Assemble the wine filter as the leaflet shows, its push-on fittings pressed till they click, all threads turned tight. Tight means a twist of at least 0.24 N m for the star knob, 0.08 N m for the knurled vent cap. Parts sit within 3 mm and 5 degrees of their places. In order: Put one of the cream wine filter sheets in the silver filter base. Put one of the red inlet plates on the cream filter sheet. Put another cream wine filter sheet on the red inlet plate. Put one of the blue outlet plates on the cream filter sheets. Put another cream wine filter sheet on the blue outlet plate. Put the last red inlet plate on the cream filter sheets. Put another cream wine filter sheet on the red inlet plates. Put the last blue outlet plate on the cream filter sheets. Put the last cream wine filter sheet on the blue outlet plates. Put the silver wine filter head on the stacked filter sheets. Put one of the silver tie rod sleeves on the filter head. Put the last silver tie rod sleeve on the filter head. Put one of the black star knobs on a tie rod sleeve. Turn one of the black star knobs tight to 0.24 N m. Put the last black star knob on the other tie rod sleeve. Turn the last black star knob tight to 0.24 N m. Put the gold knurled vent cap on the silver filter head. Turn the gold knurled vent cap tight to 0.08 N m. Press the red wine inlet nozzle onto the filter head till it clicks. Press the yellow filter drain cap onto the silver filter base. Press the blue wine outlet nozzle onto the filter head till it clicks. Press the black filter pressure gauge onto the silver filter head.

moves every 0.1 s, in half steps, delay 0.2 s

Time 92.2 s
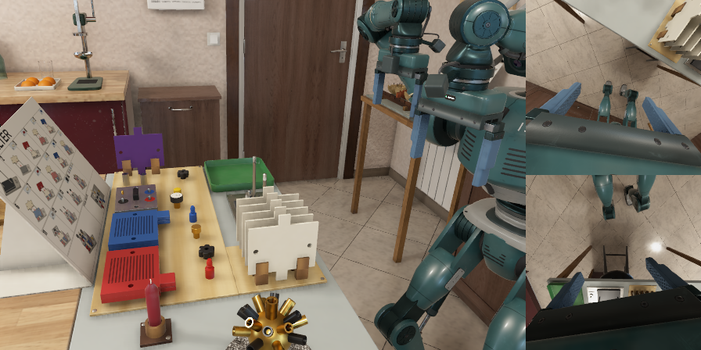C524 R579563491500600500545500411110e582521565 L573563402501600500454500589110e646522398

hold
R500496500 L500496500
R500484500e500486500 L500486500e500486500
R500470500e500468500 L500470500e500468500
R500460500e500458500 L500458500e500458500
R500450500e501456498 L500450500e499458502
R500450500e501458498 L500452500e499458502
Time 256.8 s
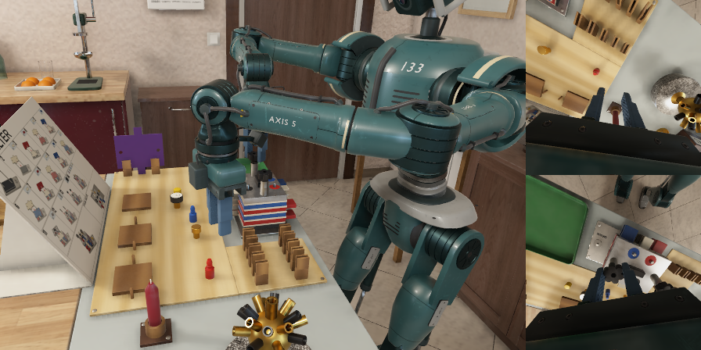C524 R498596492500600501568501427031e491537566 L483594407501600500547499412031e555545389

R495500496500614500500e501492498
R494500498500614500500
R494500498500616500500
R494500498500614500500e501488503
R494500500500606500500
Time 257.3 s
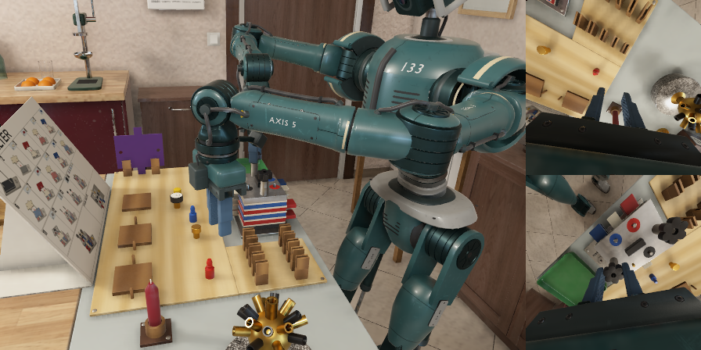C524 R498596491501600501456501410031e491535565 L483594407501600500547499412031e555545389

R496500500500566500500 L500502500
R496500500500524500500
hold
hold
R496500500500498500512
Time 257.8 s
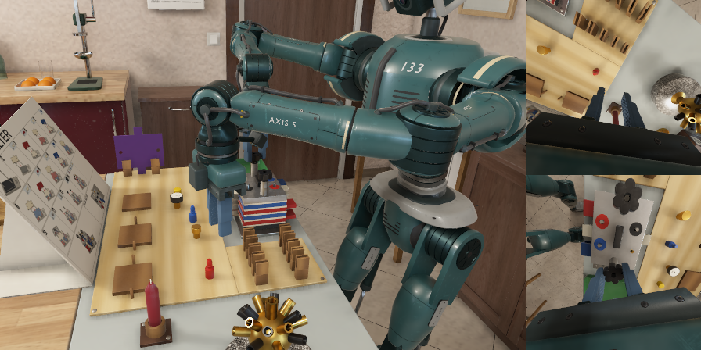C524 R498596491501600501417501444031e491533565 L483594407501600500547499412031e555545389

hold
hold
hold
R500500500500492500500
R500500500500452500500
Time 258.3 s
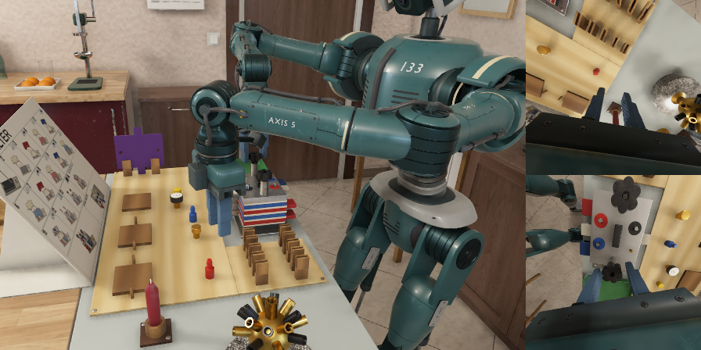C524 R498596491501600501418501443043e491533565 L483595407501600500547499412031e555545389

R500500500500408500500
R500500500500390500500e499504502
R500500500500386500500
R500500500500386500500
R500500500500386500500e499506502
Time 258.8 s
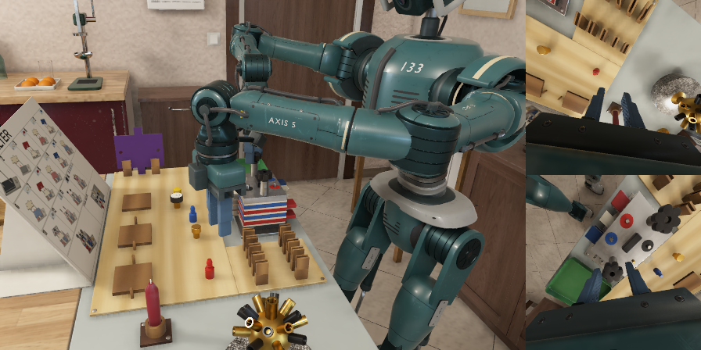C524 R498596491500600501472501404043e491535565 L483594407501600500547499412031e555545389

R500500500500386500500
R500500500500386500500
R500502500500386500500e499504502
R500500500500386500500
R500500500500388500500
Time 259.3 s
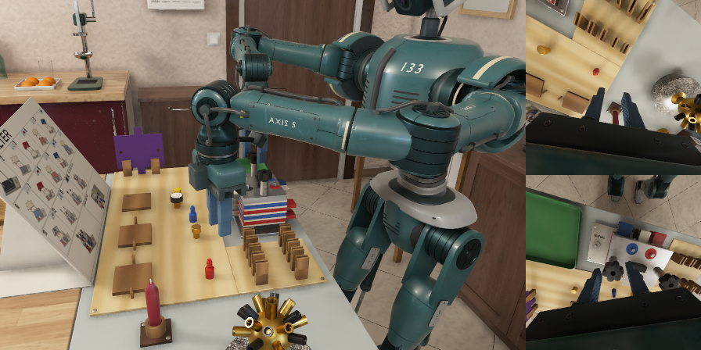C524 R498596491500600501573500431043e491537566 L483594407501600500547499412031e555545389

R500500500500386500500
R500500500500386500500e499504502
R500500500500386500500
R500500500500386500500e500498500
R500500500500386500500
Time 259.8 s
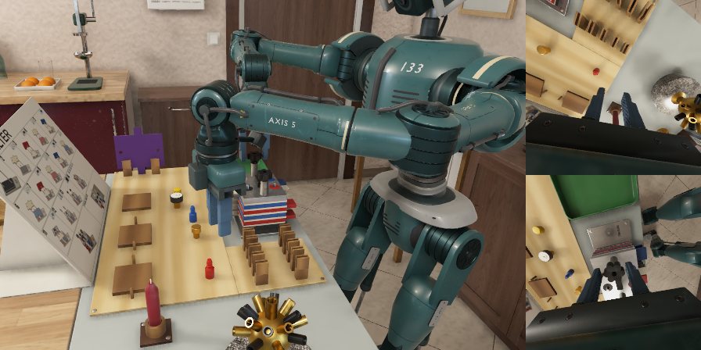C524 R498596491501600501595499532043e491539566 L483594407501600500547499412031e555545389

R500500500499386502500
R500500500499386502500
R500500500500386500500e499504502
R500500500500386500500
R500500500500386500500
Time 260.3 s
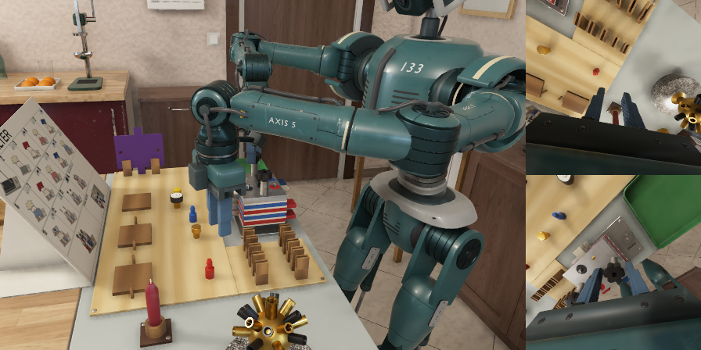C524 R498596491500600501515499599043e491540566 L483594407501600500547499412031e555545389

R500500500500386500500e500502500
R500500500500386500500
R500500500500394500460
R500500500500436500460
R500500500500478500460
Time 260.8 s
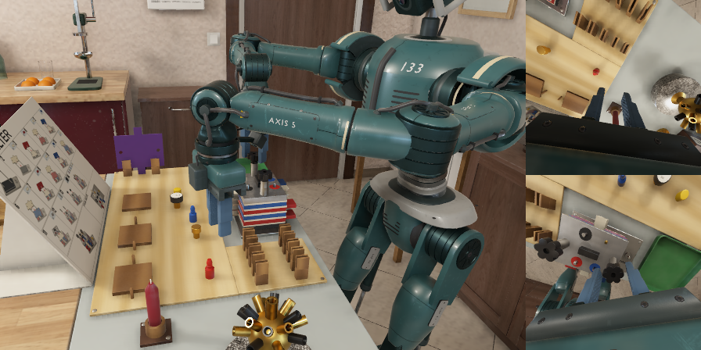C524 R498596491501600501419500559043e491541565 L483595407501600500547499412031e555545389

hold
hold
hold
R499500502500508500500
R499500502500550500500e501492503
R499500502500592500500
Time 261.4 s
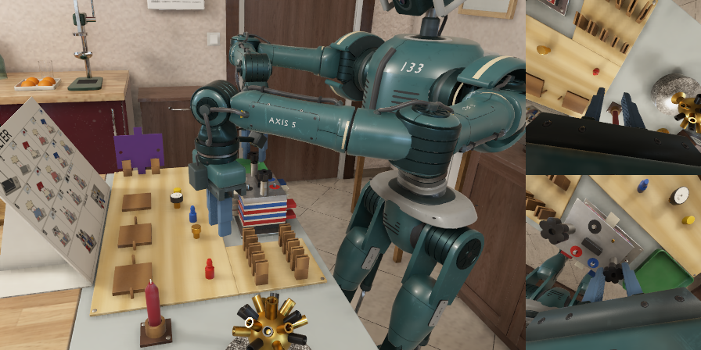C524 R498596491501600501410500543031e490542565 L483594407501600500547499412031e555545389

R499500502500610500500
R500500500500614500500e501492498
R500500500500614500500
R500500500500614500500
R501500498500614500500
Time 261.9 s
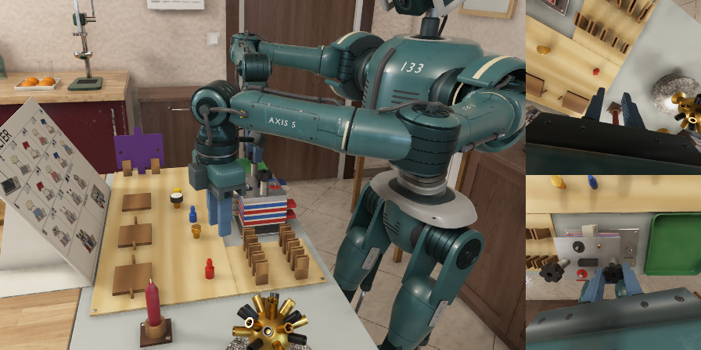C524 R498596491501600501479500598031e491540566 L483594407501600500547499412031e555545389

R501500498500614500500e501490498
R501500498500614500500
R501500498500614500500
R500500496500614500500
R500500496500614500500e500494496
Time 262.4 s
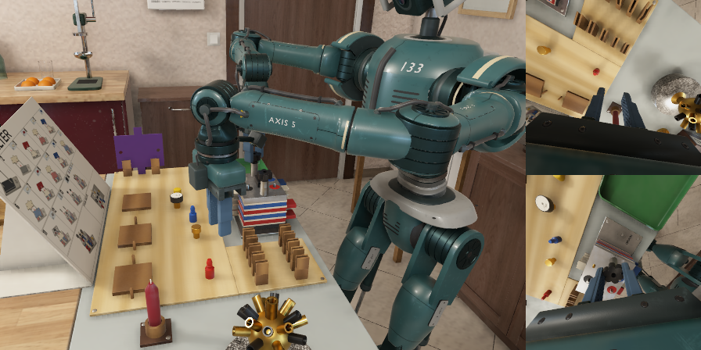C524 R498596492500600501569499572031e491539566 L483594407501600500547499412031e555545389

R500500496500614500500
R498500495500614500500e500492500
R498500495500614500500
R498500495500614500500
R495500496500616500500e501490498
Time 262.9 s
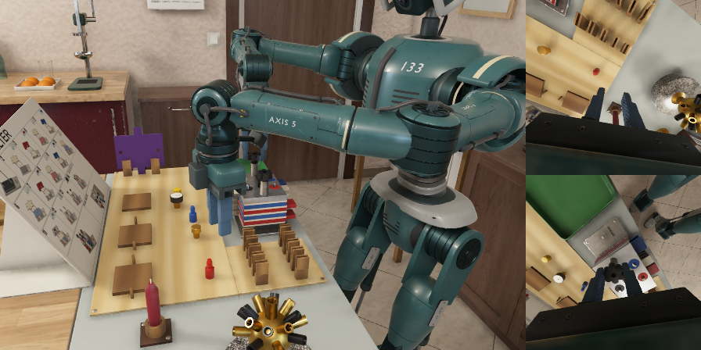C524 R498596492500600501596500472031e491538566 L483594407501600500547499412031e555545389

R495500496500616500500
R495500496500614500500
R495500496500614500500e500492500
R494500498500614500500
R494500498500614500500
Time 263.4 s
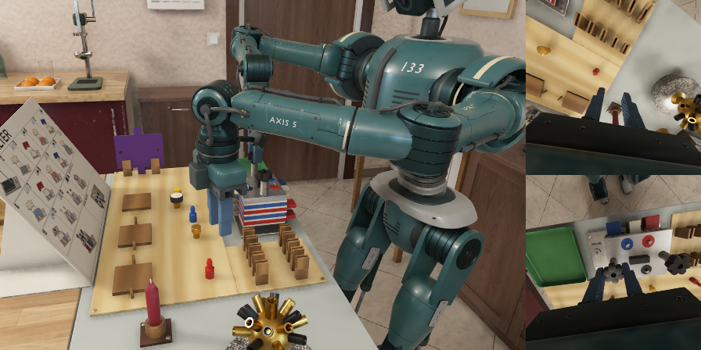C524 R498596491500600501520501402031e491536566 L484594407501600500547499412031e555545389

R494500498500616500500e501490503
R494500500500608500500
R496500500500566500500
R496500500500524500500
hold
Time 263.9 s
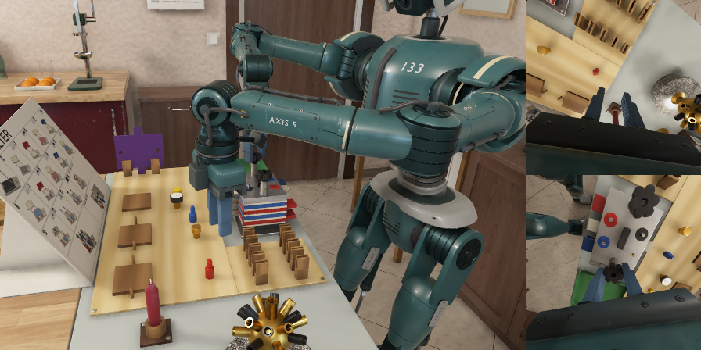C524 R498596491500600501420501440031e491534565 L484594407501600500547499412031e555545389

hold
R496500500500498500512
hold
hold
hold
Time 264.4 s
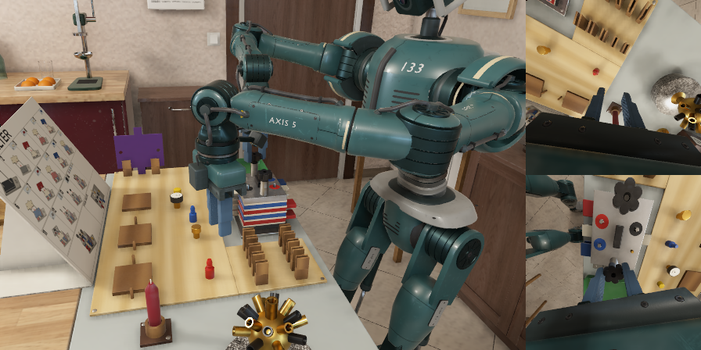C524 R498596491500600501417501444038e491534565 L483594407501600500547499412031e555545389

R500500500500492500500
R500500500500452500500
R500502500500408500500e500502500
R500502500500390500500
R500498500500386500500
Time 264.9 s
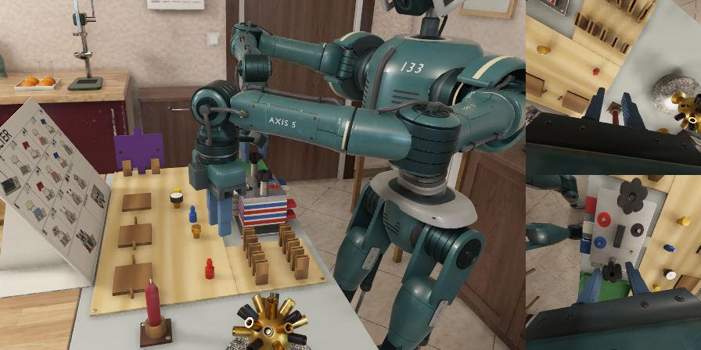C524 R498596491500600501427501431043e491534565 L483594407501600500547499412031e555545389

R500500500500386500500
R500500500500386500500e499502502
R502500501500386500500
R500500500500386500500
R500500500500386500500
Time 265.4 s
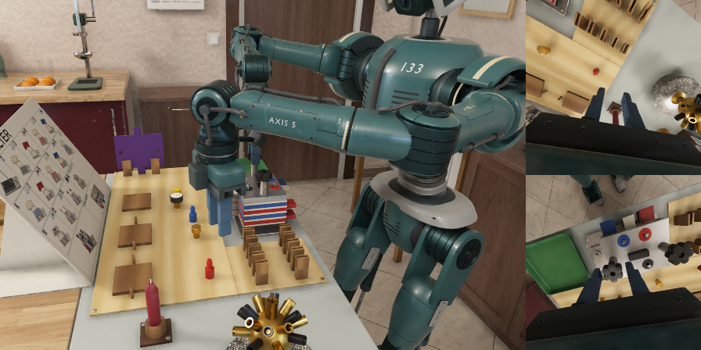C524 R498596491500600501526501403043e491536566 L483594407501600500547499412031e555545389

R500500500500386500500e500500500
R500500500500386500500
R500500500500386500500
R500500500500386500500
R500500500500386500500e499502502
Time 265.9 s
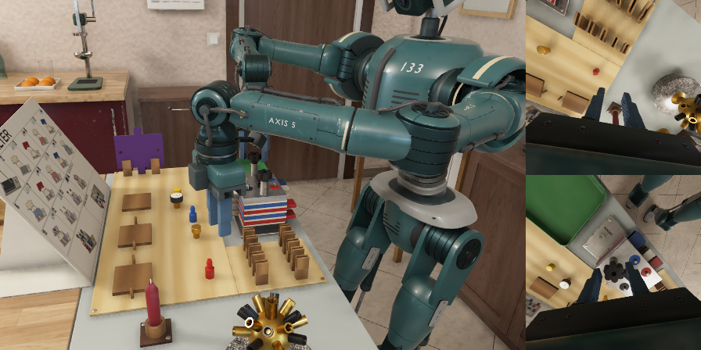C524 R498596491501600500598499479043e491538566 L483595407501600500547499412031e555545389

R500500500499386502500
R500500500499386502500
R500500500500386500500e499506502
R500500500500386500500
R500500500500386500500e500500500
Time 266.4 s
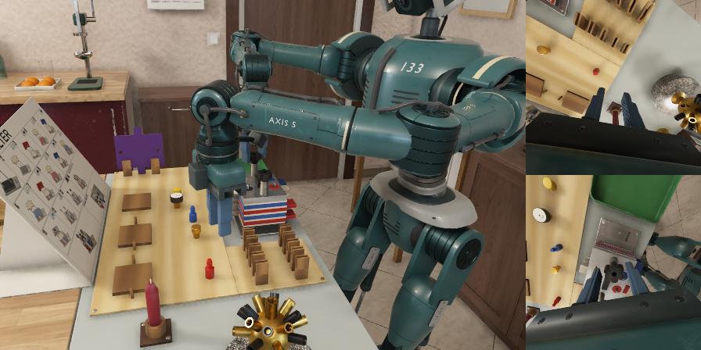C524 R498596491500600501564499577043e491540566 L483594407501600500547499412031e555545389

R500500500500386500500
R500500500500386500500
R500500500500388500500e499504502
R500500500500388500500
R500500500500394500460
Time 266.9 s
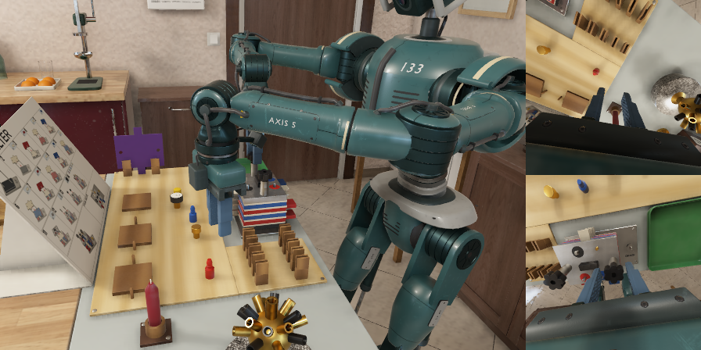C524 R498596491501600501461499592043e491541566 L483594407501600500547499412031e555545389

R500500500500434500460
R500500500500478500462
hold
R497500501500508500500
R497500501500548500500e501490503
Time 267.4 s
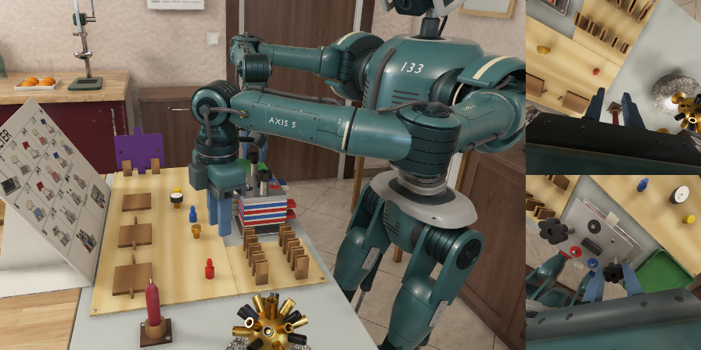C524 R498596491501600501410500543031e490542565 L483594407501600500547499412031e555545389

R497500501500592500500
R500500500500612500500
R500500500500616500500
R500500500500614500500e501494498
R500500500500614500500
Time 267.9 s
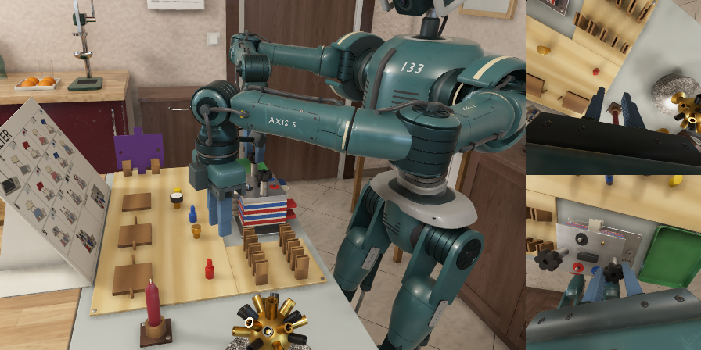C524 R498596491501600501448500585031e491541566 L483594407501600500547499412031e555545389

R500500500500614500500
R501500498502614501500e500492496
R501500498502614501500
R499500497500614500500
R499500497500614500500e501492498
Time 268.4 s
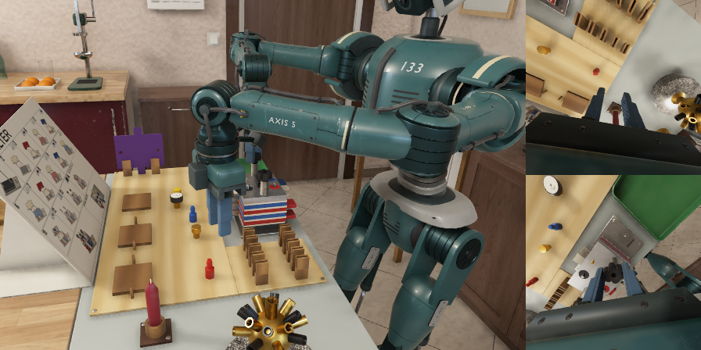C524 R498596491500600501552499586031e491540566 L483594407501600500547499412031e555545389

R499500497500614500500
R500500496500616500500
R498500495500614500500e500492496
R498500495500614500500
R497500497500614500500
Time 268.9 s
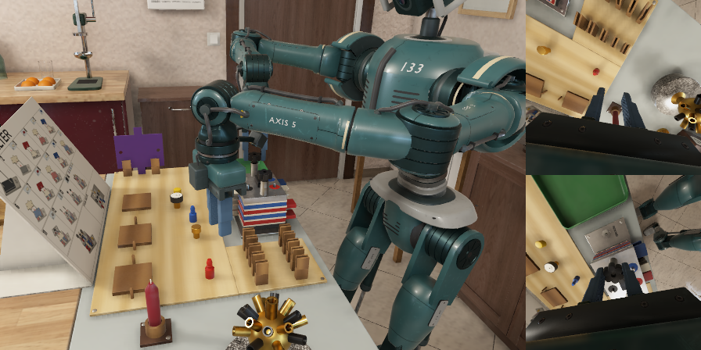C524 R498596492500600501600500494031e491538566 L483594407501600500547499412031e555545389

R497500497500614500500e501492498
R495500496500614500500
R495500496500616500500
R495500496500616500500e501490498
R494500498500614500500
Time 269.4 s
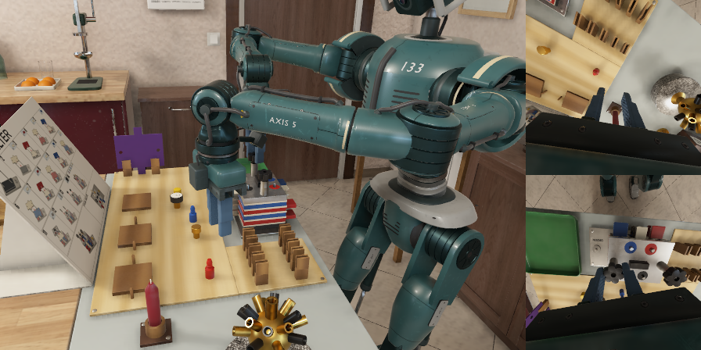C524 R498596491500600501530501405031e491537566 L484594407501600500547499412031e555545389

R494500498500614500500
R496500499500614500500e501490503
R496500499500606500500
R496500500500566500500
R496500500500522500500
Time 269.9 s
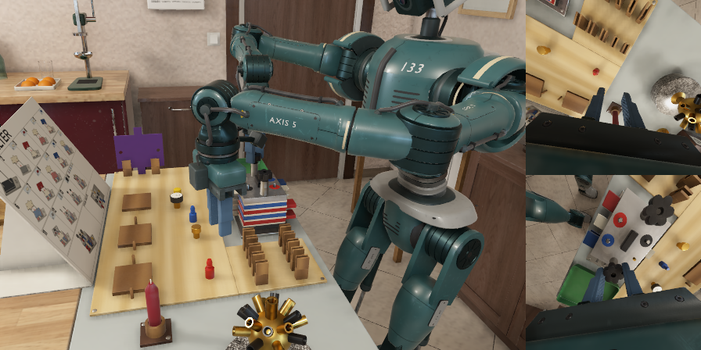C524 R498596491500600501438501422031e491535565 L484594407501600500547499412031e555545389

R496500500500504500500
hold
R496500500500500500512
hold
hold
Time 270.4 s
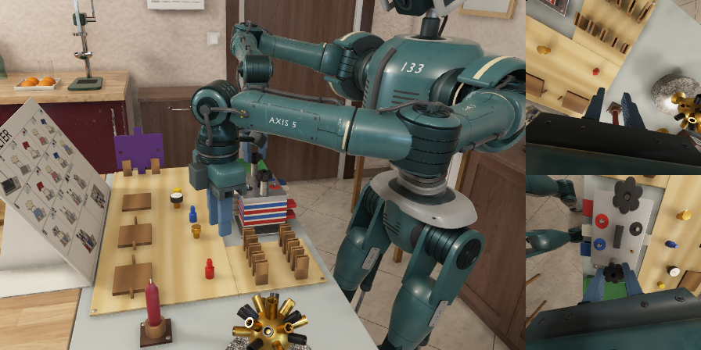C524 R498596491500600501417501444031e491534565 L484594407501600500547499412031e555545389

hold
R502500501500492500500
R500502500500450500500
R500502500500408500500
R500500500500390500500e500502500
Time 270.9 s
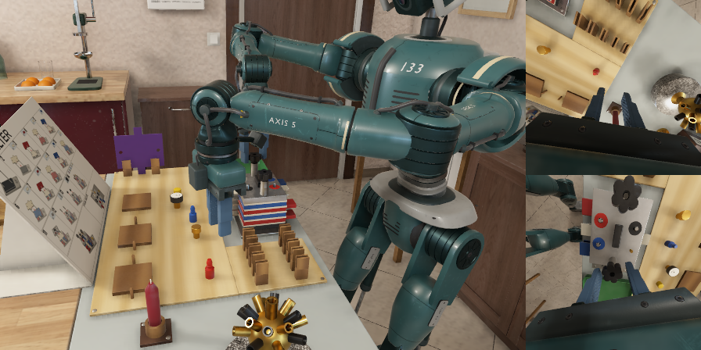C524 R498596491500600501419501442043e491534565 L483594407501600500547499412031e555545389

R500498500500386500500
R500498500500386500500
R500500500500386500500e499506497
R500502500500386500500
R500500500500386500500
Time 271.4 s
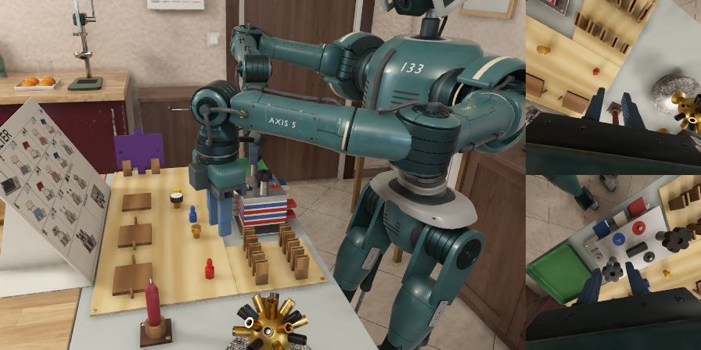C524 R498596491500600500504500400043e491536566 L483594407501600500547499412031e555545389

R500500500500386500500e500504500
R500500500500386500500
R500500500500386500500
R500500500500386500500e499502502
R500500500500386500500
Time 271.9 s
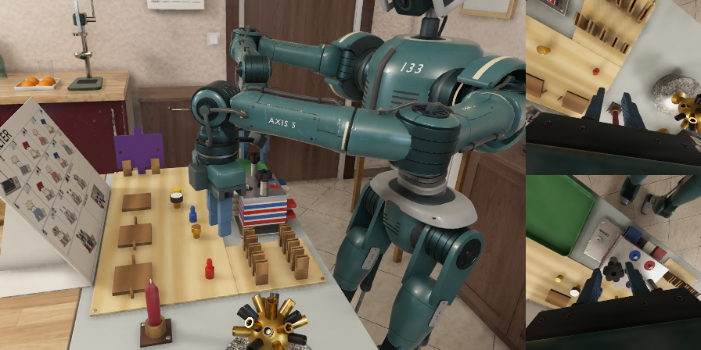C524 R498596491501600500591500458043e491538566 L483595407501600500547499412031e555545389

R500500500499386502500
R500500500499386502500
R500500500500386500500e500498500
R500500500500386500500
R500500500500386500500
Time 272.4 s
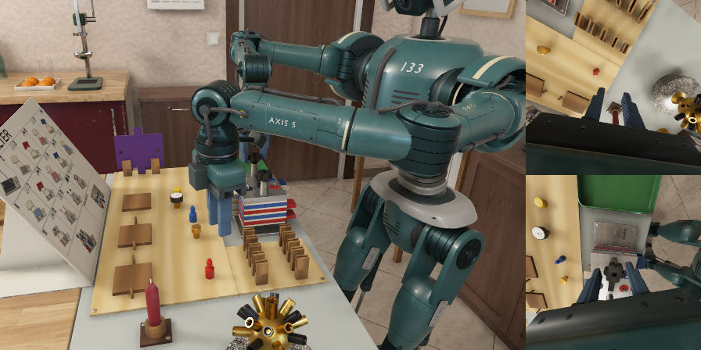C524 R498596491500600500579499561043e491540566 L483594407501600500547499412031e555545389

R500502500500386500500
R500500500500386500500e499504502
R500500500500386500500
R500500500500386500500
R500500500500386500500e500498500
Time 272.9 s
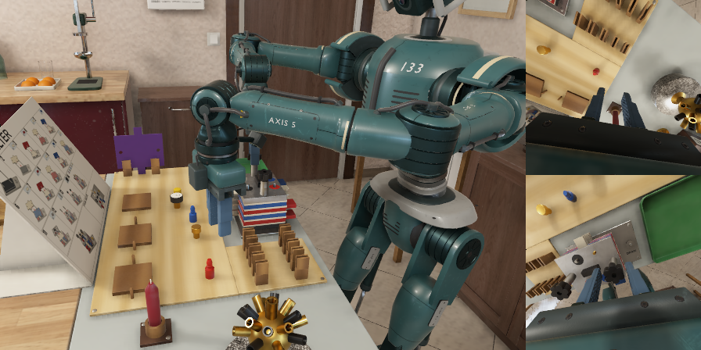C524 R498596491501600501482499598043e491541566 L483594407501600500547499412031e555545389

R500500500499394502460
R500500500500434500460
R500500500500478500460
R498500499498498499467
R498500499
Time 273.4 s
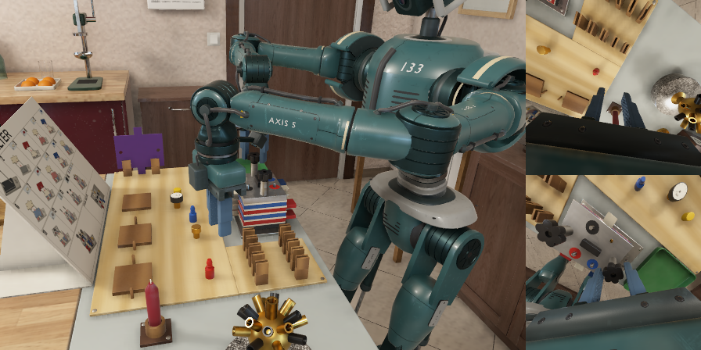C524 R498597491501600501410500543032e491541565 L483594407501600500547499412031e555545389

hold
R498500499500508500500
R498500499500548500500
R498500499500592500500
R498500499500612500500e500492504
